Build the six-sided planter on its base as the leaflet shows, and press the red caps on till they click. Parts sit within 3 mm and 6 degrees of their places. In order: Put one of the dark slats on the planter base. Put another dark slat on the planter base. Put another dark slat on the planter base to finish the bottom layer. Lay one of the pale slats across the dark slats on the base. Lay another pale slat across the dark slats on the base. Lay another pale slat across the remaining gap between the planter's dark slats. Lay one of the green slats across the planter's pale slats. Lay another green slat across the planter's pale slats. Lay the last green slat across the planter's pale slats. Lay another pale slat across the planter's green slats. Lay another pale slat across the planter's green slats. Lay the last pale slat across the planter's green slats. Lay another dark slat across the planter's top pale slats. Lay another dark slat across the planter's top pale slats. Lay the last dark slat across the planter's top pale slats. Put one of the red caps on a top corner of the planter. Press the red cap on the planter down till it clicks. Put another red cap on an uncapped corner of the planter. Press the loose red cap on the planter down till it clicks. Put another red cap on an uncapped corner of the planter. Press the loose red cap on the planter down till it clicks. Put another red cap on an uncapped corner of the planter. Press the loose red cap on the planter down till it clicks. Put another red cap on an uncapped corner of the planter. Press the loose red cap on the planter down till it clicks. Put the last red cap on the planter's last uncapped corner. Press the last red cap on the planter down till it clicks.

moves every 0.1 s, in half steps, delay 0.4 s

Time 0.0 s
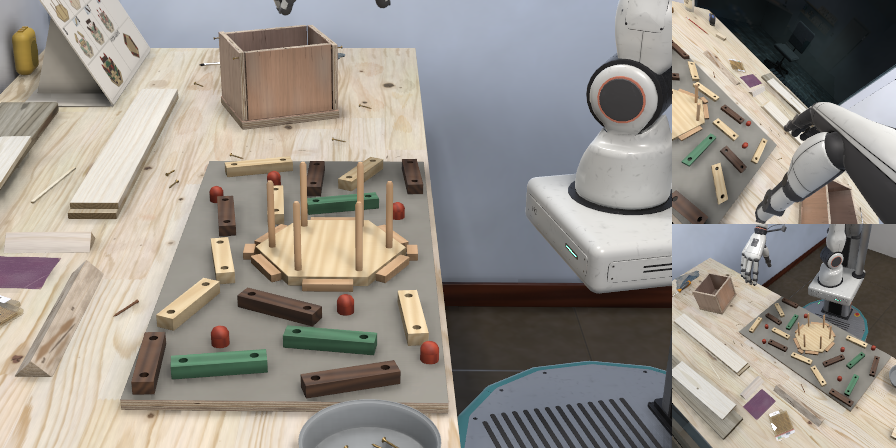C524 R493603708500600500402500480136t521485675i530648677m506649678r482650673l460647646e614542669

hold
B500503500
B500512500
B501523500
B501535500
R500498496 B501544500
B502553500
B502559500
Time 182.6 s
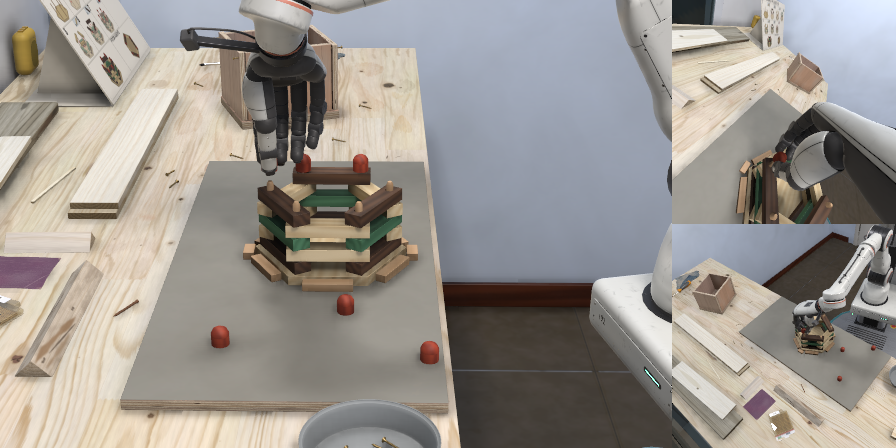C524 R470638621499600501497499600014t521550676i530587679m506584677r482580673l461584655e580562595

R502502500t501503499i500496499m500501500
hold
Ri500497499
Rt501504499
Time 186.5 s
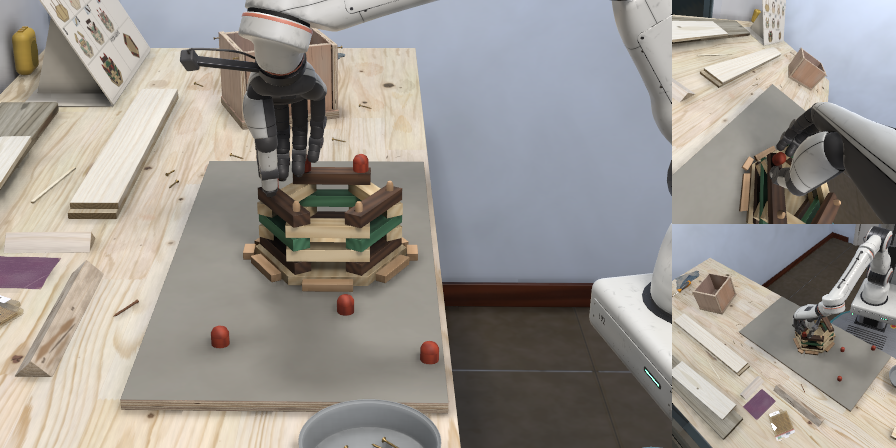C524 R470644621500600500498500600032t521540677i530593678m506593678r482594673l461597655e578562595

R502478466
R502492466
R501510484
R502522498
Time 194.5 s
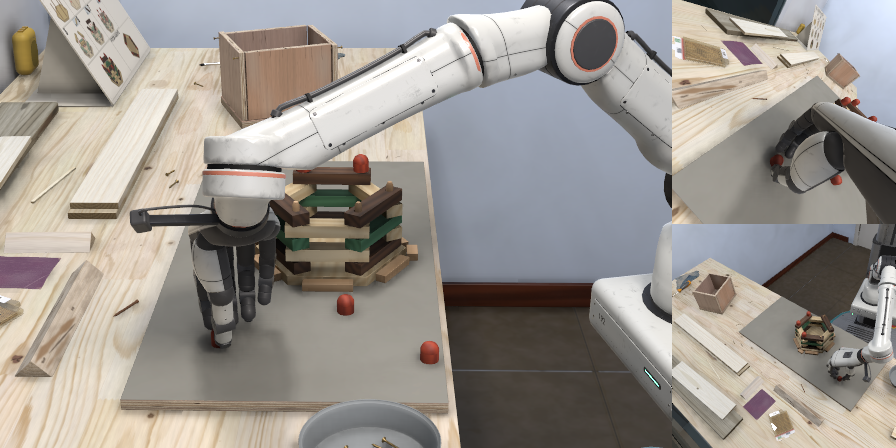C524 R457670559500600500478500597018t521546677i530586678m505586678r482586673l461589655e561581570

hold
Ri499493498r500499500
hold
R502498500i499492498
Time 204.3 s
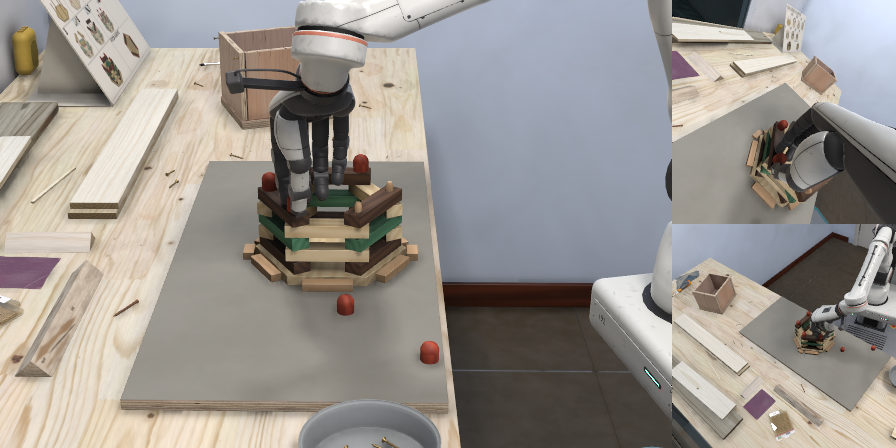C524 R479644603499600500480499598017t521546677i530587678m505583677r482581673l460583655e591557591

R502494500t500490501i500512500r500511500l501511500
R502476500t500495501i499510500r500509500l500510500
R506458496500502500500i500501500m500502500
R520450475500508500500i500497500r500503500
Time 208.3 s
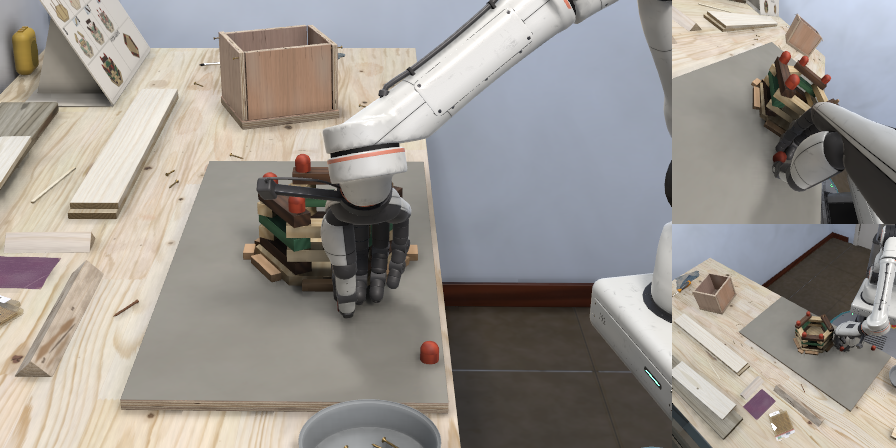C524 R496670579499600500504500600015t521550675i530588678m506585676r482583673l461586655e586560582

R443418512500496498500
R431426518
R426430527500498500500
R433434538500496502500
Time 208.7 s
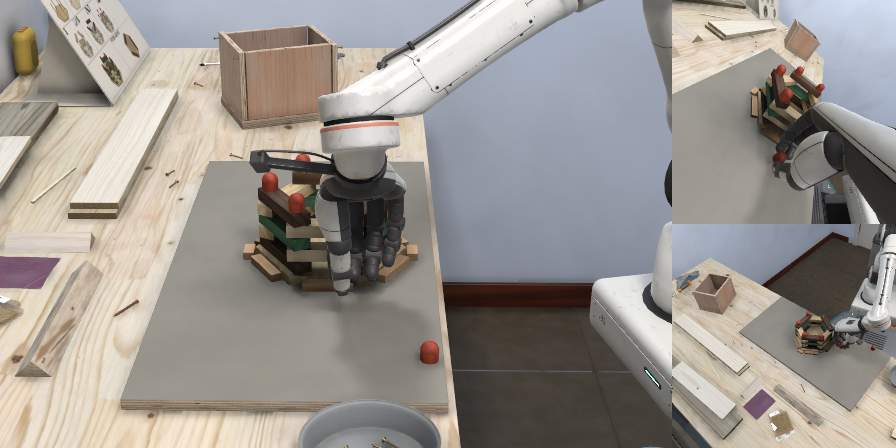C524 R492658580499600499503501600014t521551676i530588678m506585676r482582673l461585655e587559583

R474440554500496502500i500490497m500499500r500499500
R522452566500496502500
R562466562
R585486548502498502500
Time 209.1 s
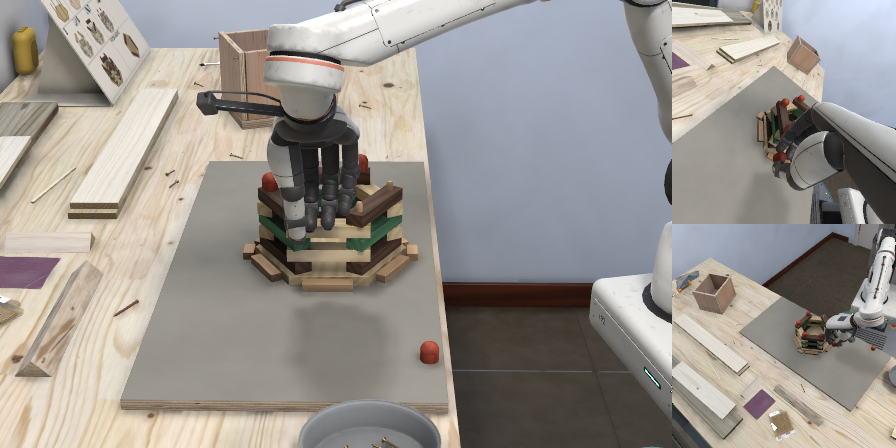C524 R477642586500600499501501600014t521551676i530588678m506585676r482582673l461585655e580563584

R588498534502498500500
R576504527
R559510520t503510497m500499500l500499500
R541514511
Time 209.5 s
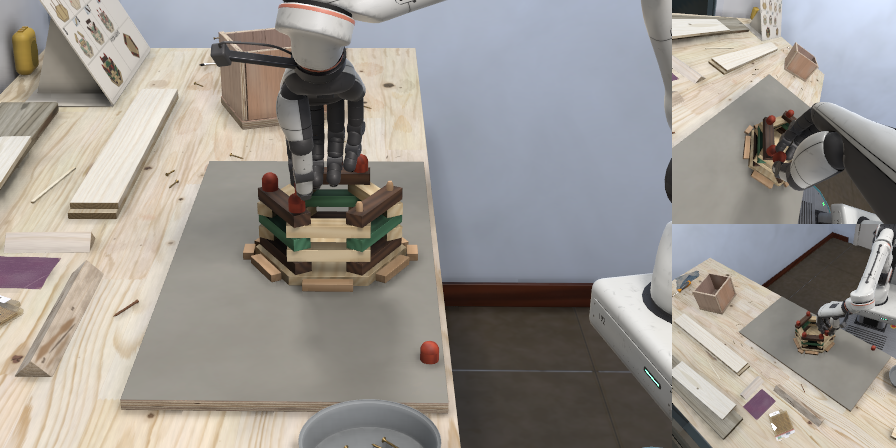C524 R488635598499600499498501600014t521550676i530588678m506584676r482581673l461585655e594556590

R520512503
R506510500
R502508502
R502506502
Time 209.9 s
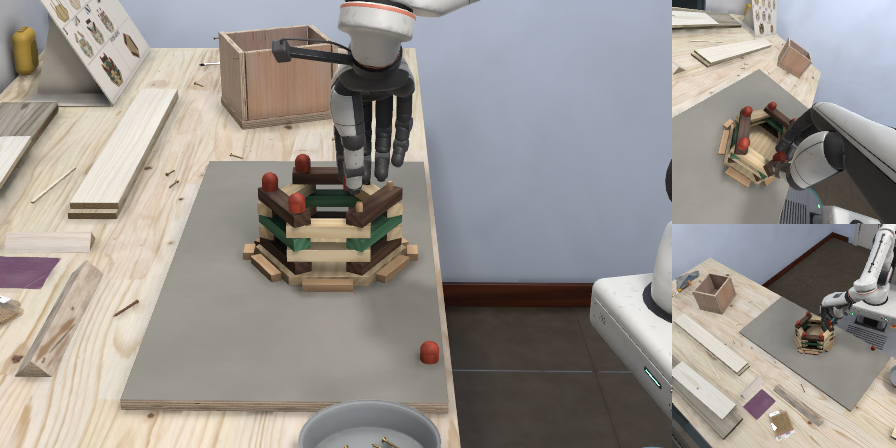C524 R501637603498600499498501600014t521550676i530588678m506583676r482581673l461584655e606552593

hold
R500502500
hold
hold
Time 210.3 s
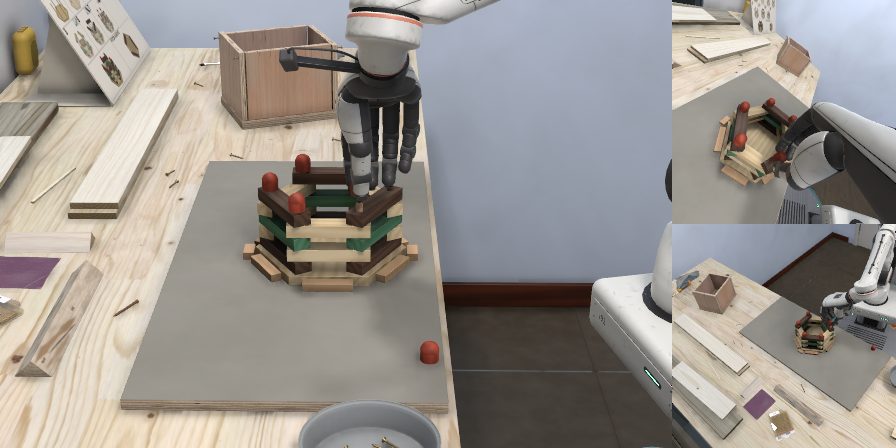C524 R501639603499600500498500600014t521550676i530588678m506583676r482581673l461584655e606552593

hold
R502500496500498500500
R503502492502498500500
R502506494
R502508498
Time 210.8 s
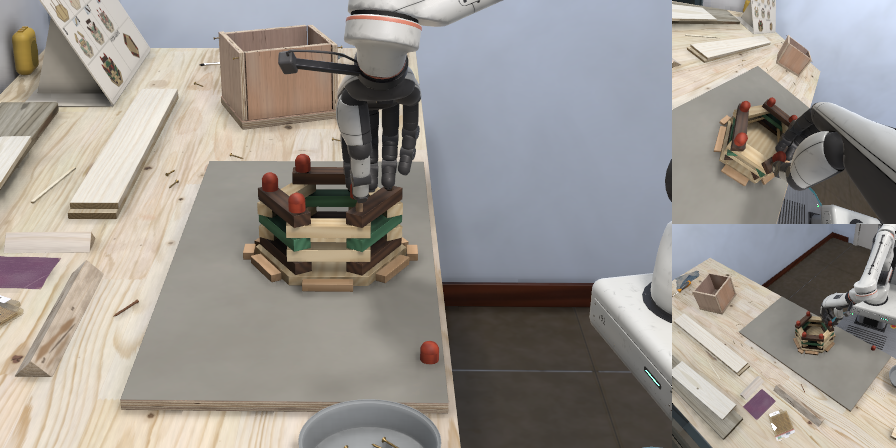C524 R501640603499600500498500600014t521550676i530588678m506583676r482581673l461584655e606552593

R502510500
R500512502
R500510502t503509497i499490497
R502508502
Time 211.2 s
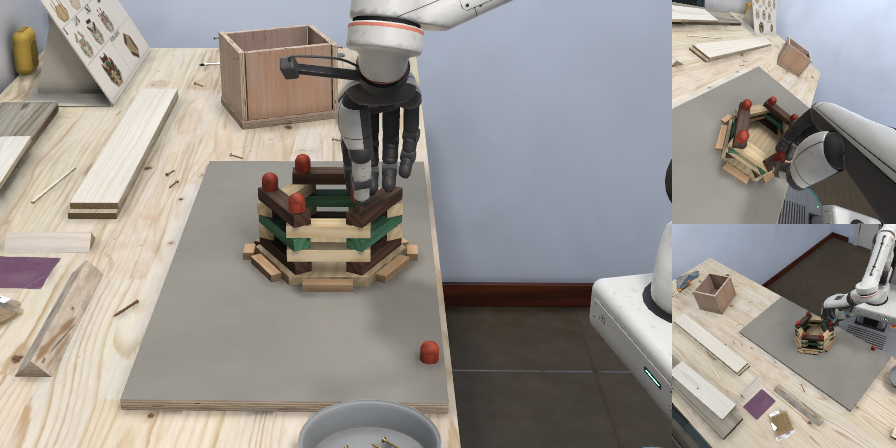C524 R502641601499600501497499600014t521550676i530588678m506583676r482581673l461584655e605552593

R502504500
R500502500
hold
hold
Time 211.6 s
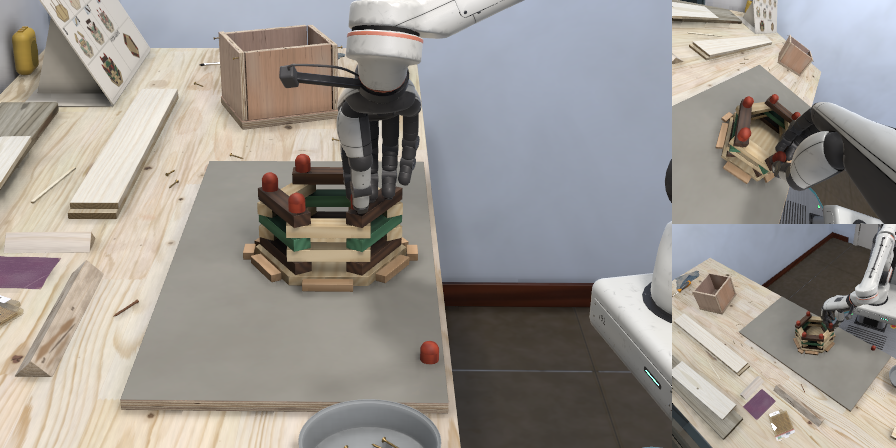C524 R501643602499600501497499600014t522550676i530588678m506583676r482581673l461584655e605553593

Rt502507498i499493498
Rt501502499i500498499
Rt500499500i500501500m500501500r500501500l500501500
Rt500499500i500501500m500502500r500502500l500502500
Rt500498500i500502500m500503500r500503500l500503500
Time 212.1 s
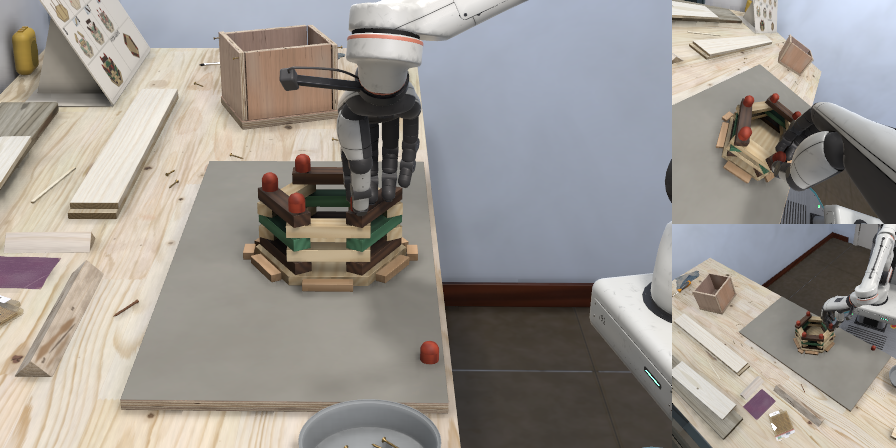C524 R501644601499600501497499600014t522550676i530588678m506583676r482581673l461584655e604553593

Rt500498500i500502500m500503500r500503500l500503500
Rt500494500i500505500m500506500r500507500l500507500
Rt500494501i500503500m500506501r500510500l500510500
Rt500495501i500501500
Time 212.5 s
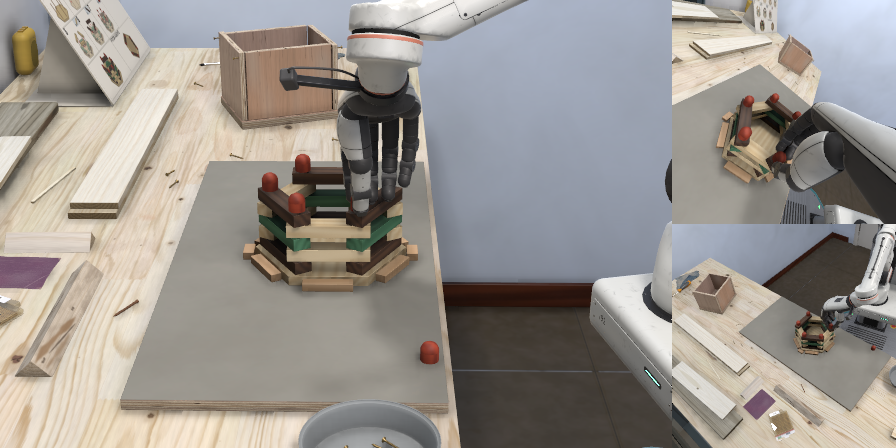C524 R501644602499600501497499600018t522548676i530590678m506585676r482583673l461586655e604553593

Rm500502501
Rt500498500m500501501
R502496502
R502490502m500501500
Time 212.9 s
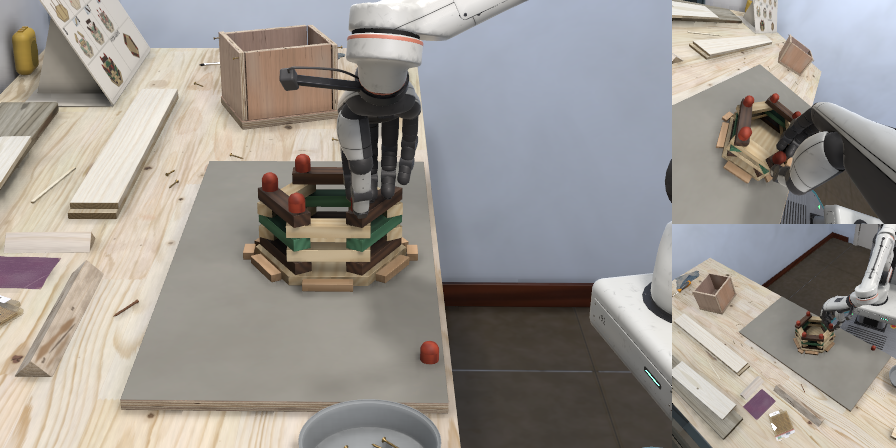C524 R501644602499600501497499600030t522541677i530593678m506592677r482594673l461597655e604553593

R500478500
R498470494
R500474476
R500486462
R502502474
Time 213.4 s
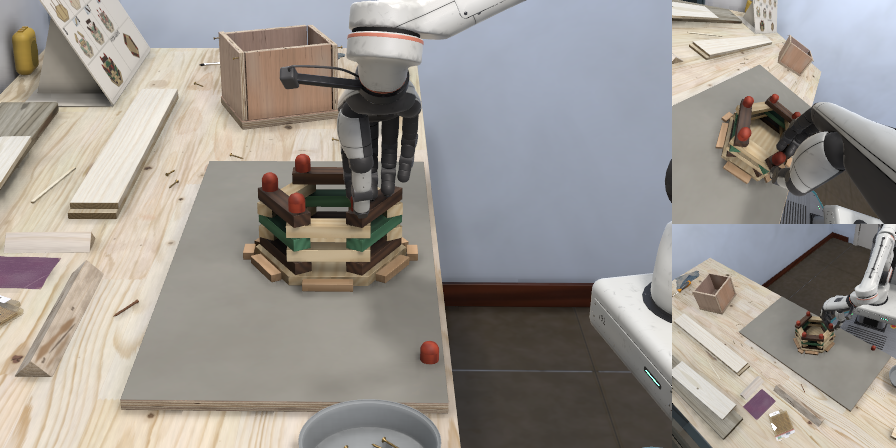C524 R501642602499600501497499600032t521540676i530593678m506593678r482594673l461597655e605553593

R500516494
R502524500
R504530500
R504530498
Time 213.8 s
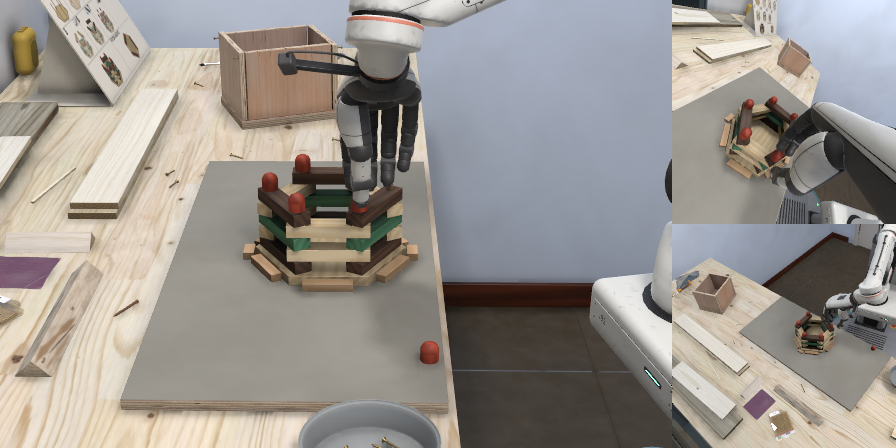C524 R501638596499600501497499600032t521540676i530593678m506593678r482594673l461597655e604553592

R504526498i499500500
R504510498m500501501
R506496502
R505494518m500501501
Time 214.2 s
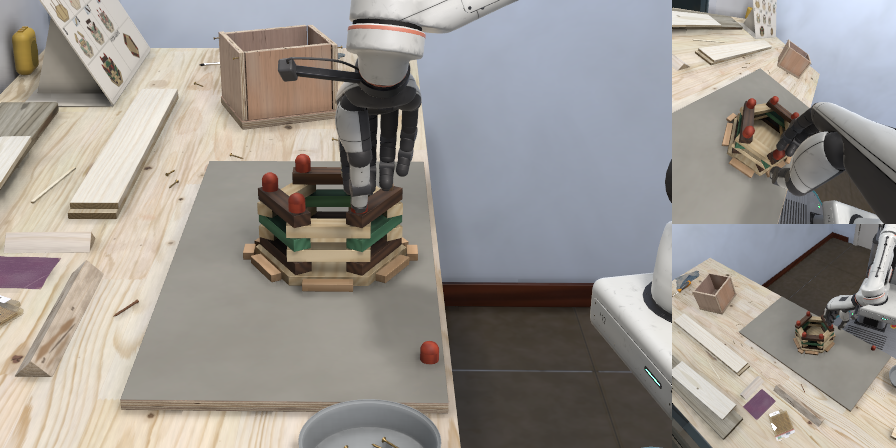C524 R501639596498600503497497600031t521540676i530593678m506592677r482594673l461597655e604553592

R502500532496500500500
R500514530m500499500
R501526520m500499500
R501526510
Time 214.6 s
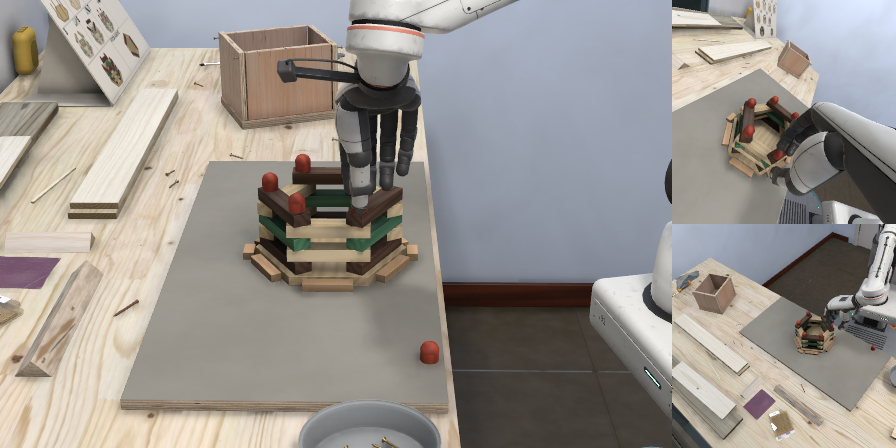C524 R501639597499600502497498600032t521540676i530594678m506593678r482594673l461597655e605553592

R502518504
R502508500
hold
hold
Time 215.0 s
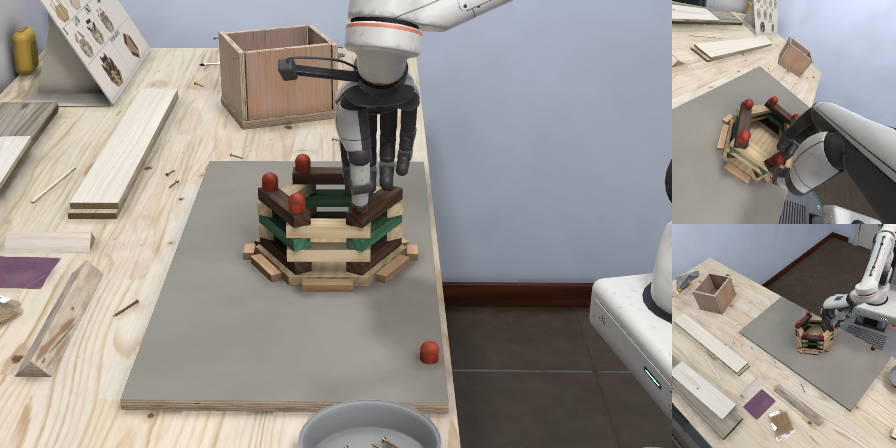C524 R501643602500600500497500600032t522540676i529593678m506593678r482594673l461597655e604553593

hold
hold
hold
hold
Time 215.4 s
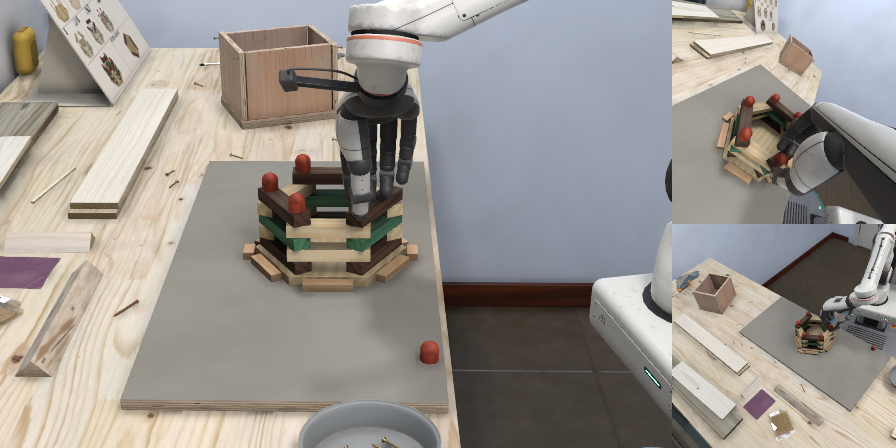C524 R501644602499600501497499600032t521540676i529593678m506593678r482594673l461597655e604553593

R500500500
Rm500501499
hold
Rm500501500
R502500502t500502500i500498500m500498500r500497500l500496500
Rt500508500i500492500m500492500r500492500l500494500
Rt500501500i500499500m500501500r500495500l500496500
Rt500505499i500498499m500499500r500496500l500496500
Rt501511497i500495499m500498500r500497500l500496500
Rt501519495i500490498m500494499r500497500
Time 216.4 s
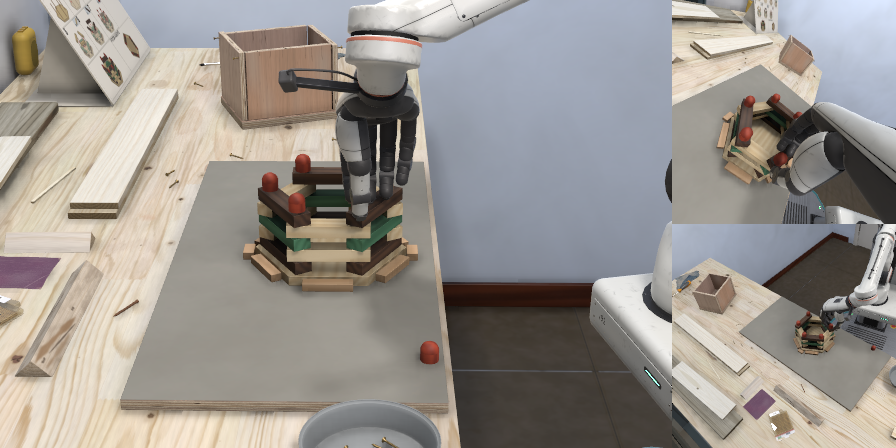C524 R501645602499600501497499600023t522544677i529588678m506589677r482589673l461592656e604553593

Ri500492498
Ri500493498m500497499r500498500l500498500
Rt501515496i500492498
R500494502
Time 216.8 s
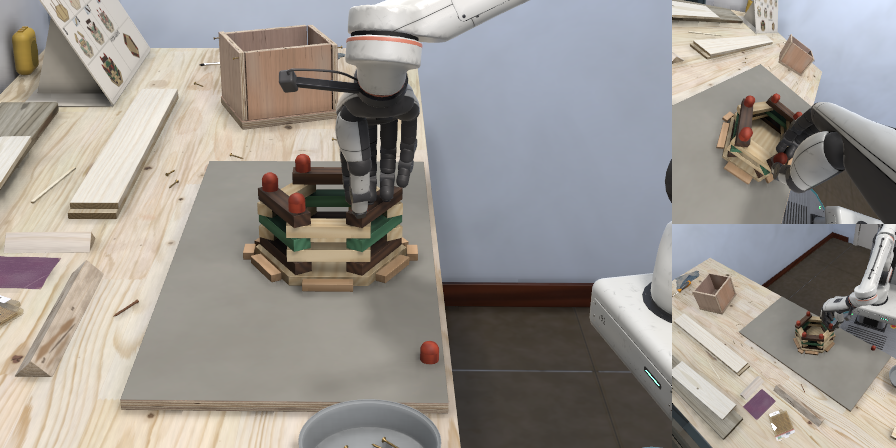C524 R501645602499600500497500600016t522549675i530586677m506587677r482585673l461588655e604553593

R500490502i499491498m500499500r500499500l500499500
Rt501515495i499489497m500498500r500498500l500498500
R502492504
R502494502
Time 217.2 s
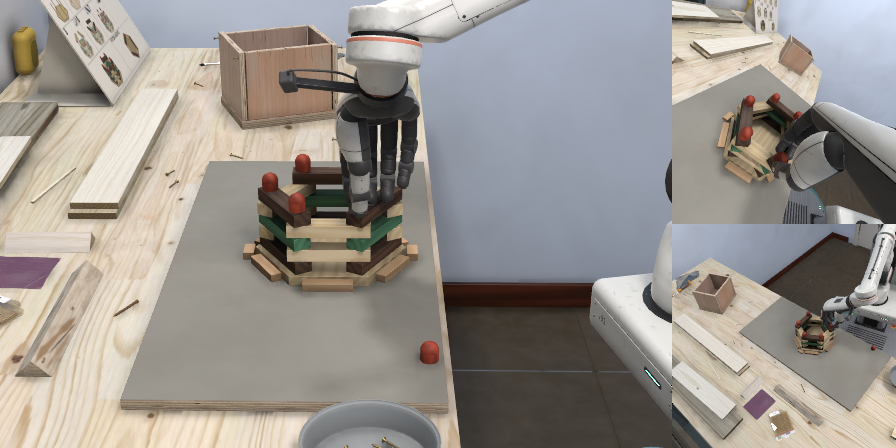C524 R501644602499600501497499600014t522550676i530587678m506585676r482584673l461586655e604553593

hold
Ri499488496m500497499r500499500
hold
Rt501511497i499491497m500498499
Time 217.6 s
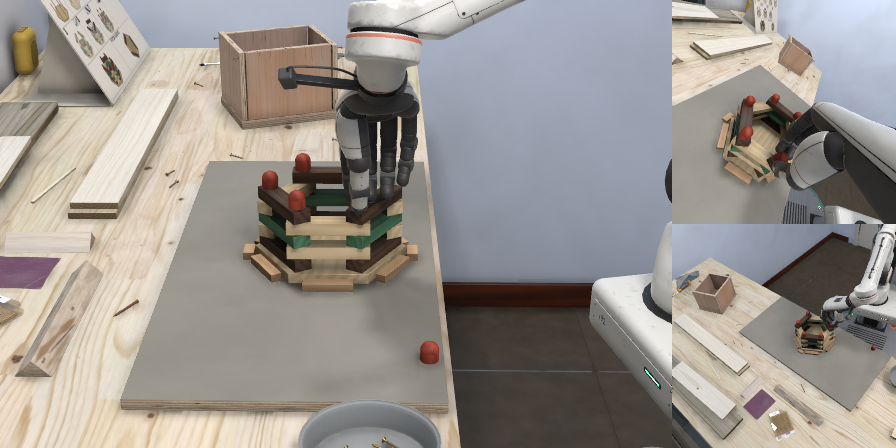C524 R501644602499600500497499600013t522551676i530587678m505584677r482581673l461585655e604553593

R502502500t500504499i500497499m500499500
R502506500t500499500i500501500m500501500r500501500l500501500
R502504502i500502500m500502500r500502500l500502500
Rt500499499i500502500m500503500r500503500l500503500
R502500502t500499499i500503500m500503500r500504500l500503500
Rt500495500i500505500m500506500r500508500l500507500
Rt500488501i500508500m500509501r500511500l500514500
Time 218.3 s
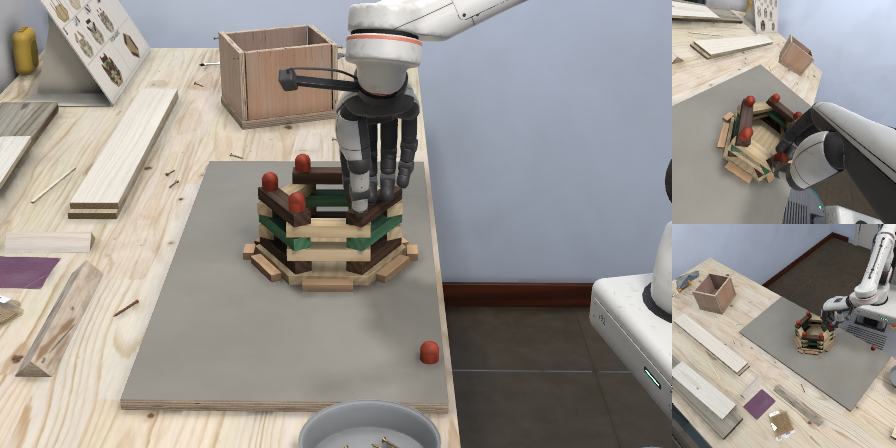C524 R501644602499600500497500600016t521548676i530588678m505584677r482581673l461585655e604553593

R502494500m500508501r500511500l500511500
R502478500t500494501r500507500
R502462496
R512454471
